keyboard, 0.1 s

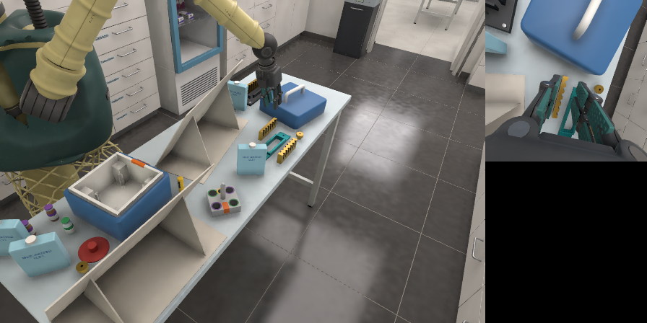R 143 638 1073, 23 97 10, 82 -13 -56, 30. Base. Camera 1589, 3 67 75, 100 -4 0

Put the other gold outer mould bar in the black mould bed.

> a3 f7 s7 k1 j3
